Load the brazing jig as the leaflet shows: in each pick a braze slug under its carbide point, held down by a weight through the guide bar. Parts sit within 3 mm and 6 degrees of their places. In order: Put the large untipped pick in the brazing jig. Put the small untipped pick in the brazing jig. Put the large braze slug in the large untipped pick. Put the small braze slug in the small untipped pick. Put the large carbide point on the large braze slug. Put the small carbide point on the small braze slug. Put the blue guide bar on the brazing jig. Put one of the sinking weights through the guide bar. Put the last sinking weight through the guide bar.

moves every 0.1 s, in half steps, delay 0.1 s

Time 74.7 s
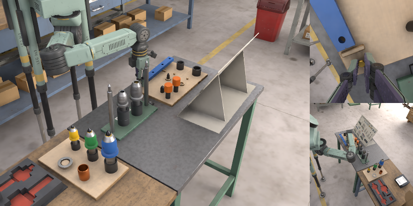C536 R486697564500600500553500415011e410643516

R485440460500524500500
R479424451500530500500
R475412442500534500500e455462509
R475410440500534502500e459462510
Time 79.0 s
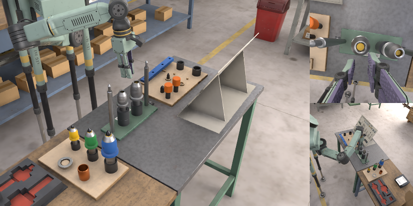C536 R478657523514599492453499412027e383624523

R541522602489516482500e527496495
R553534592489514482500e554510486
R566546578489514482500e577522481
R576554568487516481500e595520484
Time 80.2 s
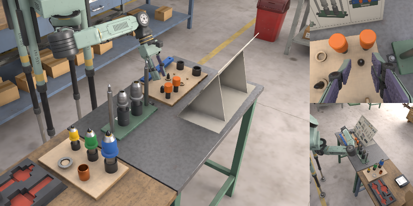C536 R508683558538584462430500429038e418630520

hold
R505516493
R513532486
R515544487
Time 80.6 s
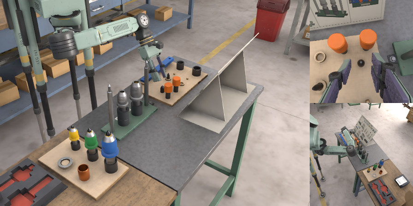C536 R509685558538584462430500429038e419630520

R512548490
R507542493
R503530496
R498516500
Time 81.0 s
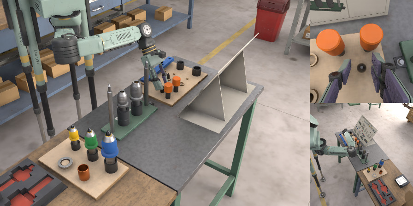C536 R511695556538585462430500429038e420635519

hold
hold
R500500500500500500462
hold
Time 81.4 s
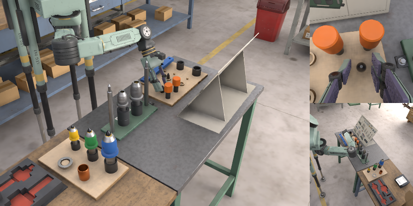C536 R511696556538584462430500429038e420636519

hold
hold
hold
hold
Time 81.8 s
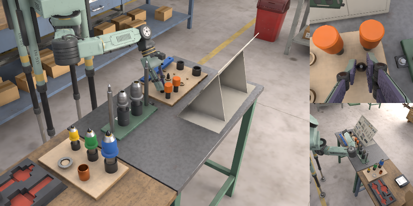C536 R511696556538584462430500429019e420636519

hold
hold
hold
hold
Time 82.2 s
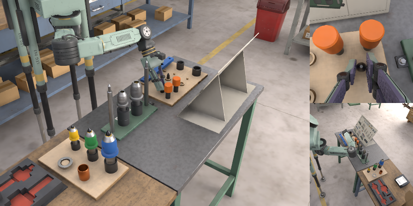C536 R511696556538584462430500429018e420636519

R500482500
R496462499
R483438495
R465424491500502500500
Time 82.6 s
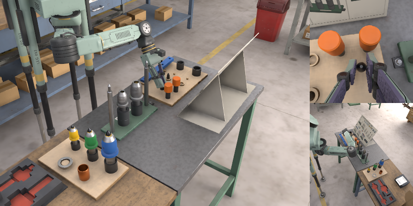C536 R510691556538585462430500429018e420634519

R445418487
R432420482
R429424478
R426424471
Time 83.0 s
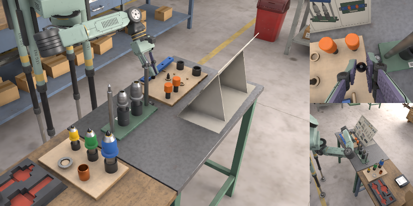C536 R498674552538584462429500429018e407628519

R430428462
R438432451500502500500
R450438435e429516506
R459448418500502502500e440520506
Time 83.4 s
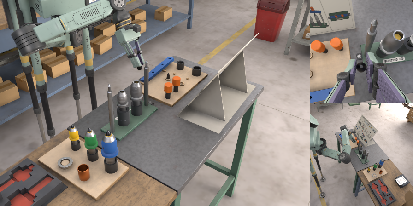C536 R484658543538584462429500430018e388627521

R480470406e457526502
R499488400
R512506417498502500500
R515516436
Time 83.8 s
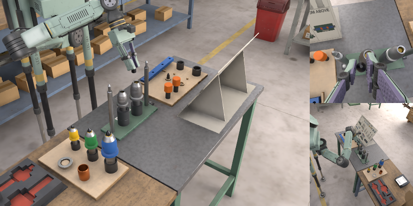C536 R481653524537585462429500430018e378632521

R511518465
R507516485
R502510498
hold
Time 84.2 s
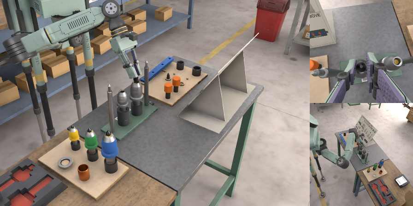C536 R483657517537585461428500431018e378635520

R500500500
hold
hold
hold
R500500500
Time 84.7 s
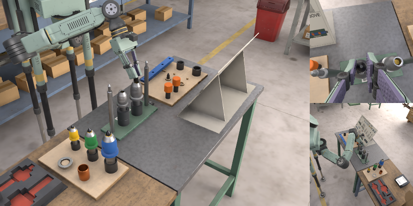C536 R483657517537584461428500430018e378635520

R500504500
R500508500
R500510500
R500510500
R500510500
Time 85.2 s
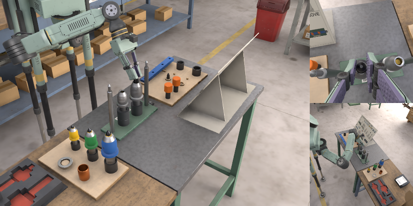C536 R484658517537584461428500430018e378636520

R500510500
R500508500
R500504500
hold
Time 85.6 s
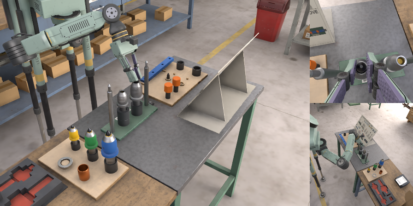C536 R484661517537584461428500431018e378637520

hold
R500502500500500500511
hold
hold
hold
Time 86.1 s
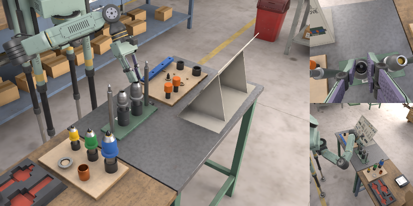C536 R484661517537584461428500431024e378637520

hold
hold
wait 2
R497484504
R495470507
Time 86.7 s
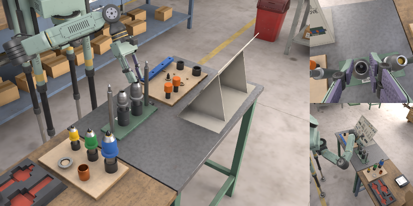C536 R484661517537584461428500431029e378637520

R493468513500498500500
R493476523500496500500
R492478549500492500500
R491478576500490500500
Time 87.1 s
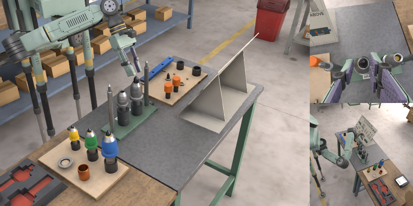C536 R482655521538584462429500429029e377634521

R499486596500486500500
R512500604500484500504
R528518603500484500500e555484492
R543534600502484500500
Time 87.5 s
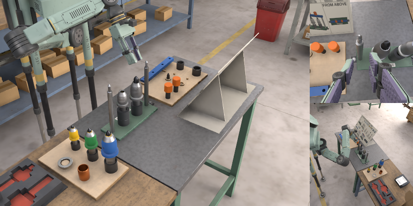C536 R483653542542584465437500422031e380629521

R552546588502484500500
R559554581502484500500
R562558578500484500500
R561558573500484500500
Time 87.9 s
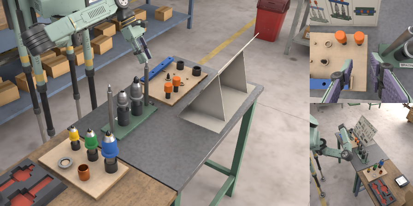C536 R494663560545584471446500416033e397626520

R561560571502484498500e591510504
R562558569502484498500
R560558567500484498500
R555552562500486498500
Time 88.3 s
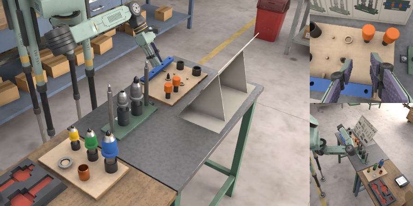C536 R507675576548584476456500410033e416626521

R540540547500488498500
R527528530
R512514513502496500500
hold
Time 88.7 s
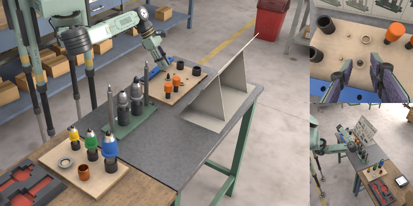C536 R515683585550584479462500407033e430628524

hold
hold
R509514496
R518530493
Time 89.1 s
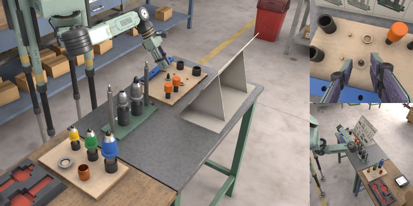C536 R515684585550584480463500407033e430629524

R520544494
R515550495
R509542498
R502530498
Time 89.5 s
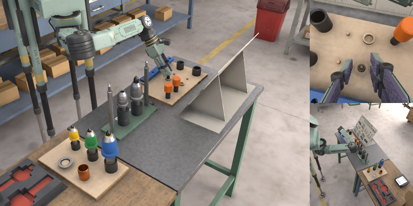C536 R518693583550584480463500407033e433633524

hold
R500504500
hold
R500500500500500500467
hold
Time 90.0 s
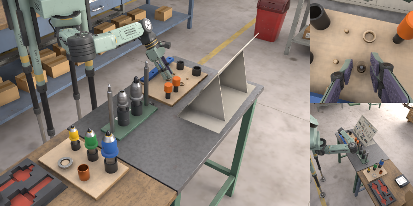C536 R519696583550584480463500407033e434635524

hold
hold
hold
hold
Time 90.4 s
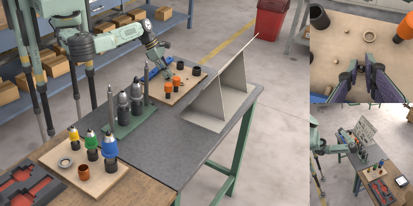C536 R519696583550584480463500407014e434635524

hold
hold
hold
hold
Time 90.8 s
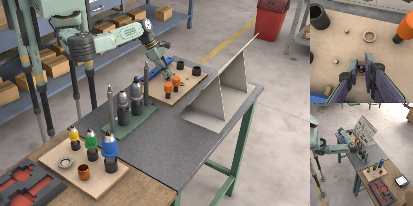C536 R519696583550584480463500407013e434635524

hold
hold
R500488500
R498476498
R490470490500502500500
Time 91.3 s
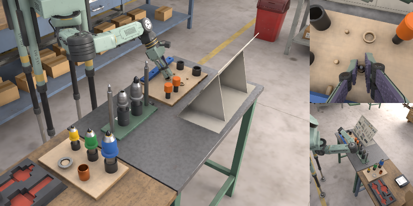C536 R519694583550584480463500407013e434634524

R480470480500504500500
R462462464500508500500
R450454451500510500500
R440446441500510500500
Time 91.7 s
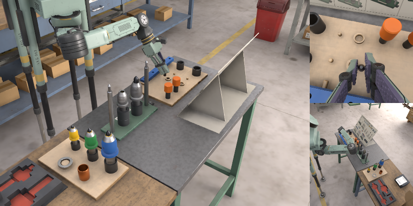C536 R513687578550584478459500409013e427631522

R437442437500510500500
R439440435500512500500
R442440433500512502500
R442442431500512502500
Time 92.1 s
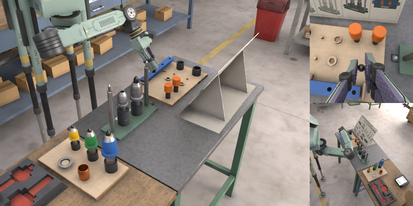C536 R500674564548584475452501412013e406629519

R445440430500512500500
R447442428498512500500
R450442425500512500500e429512508
R453444419500512500500
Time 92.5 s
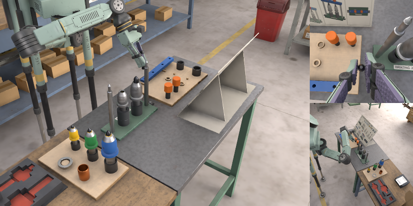C536 R488662549546584471445501416013e387629520

R456444416500512502500
R458450412500512502500
R463458411500512500500
R466468402498512500500
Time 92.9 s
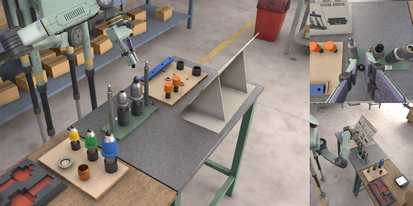C536 R479651531543584468438501421013e375631522

R473478401498512500500
R476496395498512500500
R477514400500512500500
R481532421500510500500
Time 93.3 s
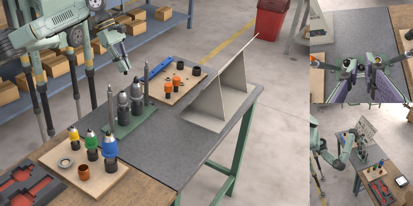C536 R474648510540584464432501427013e368634524

R488542449498508500500
R495540475e493530496
R497528493498502500500
R500516500500502500500
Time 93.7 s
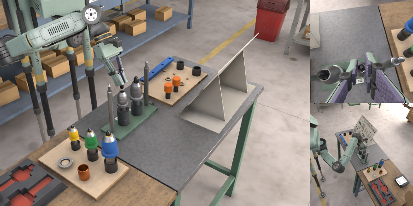C536 R471655500539584462429501430013e365640524

hold
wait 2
R500500500
R500502500
R502506500
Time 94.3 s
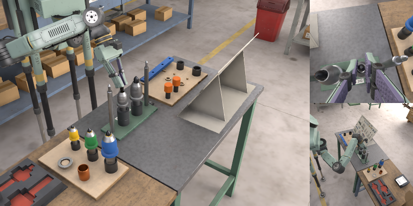C536 R471657500538584462428501430013e365641523

R502510500
R500512500
R500512500
R500512500
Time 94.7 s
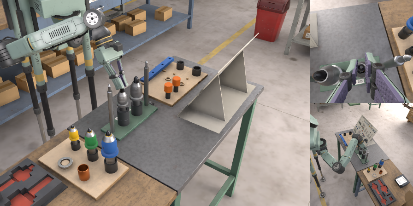C536 R472659500538584462428501430013e365642523

R500510500
hold
hold
R500500500
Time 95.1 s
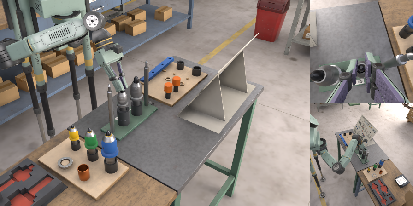C536 R471660500538584462428501430013e364643523

R500500500500500500511
hold
hold
hold
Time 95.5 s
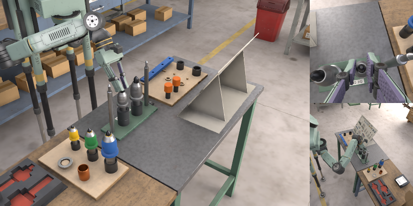C536 R472661500538584462428501430023e364643523

hold
hold
R498484502
R495470505
R495470513500496500500
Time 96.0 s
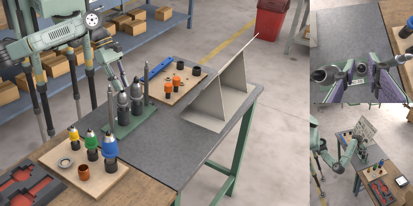C536 R471658500538584462428501430024e364642523

R500478520500490500500
R505482538500482500500
R509484557500474500500
R514484572500466502500
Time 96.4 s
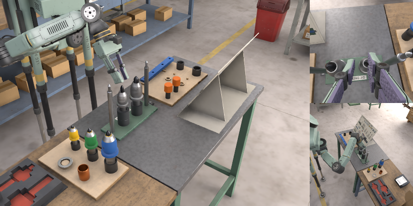C536 R471654507542584465435501424024e364640524

R515486576500462502532
R517490579500460500500
R519496579502460500500
R523500582502460500500
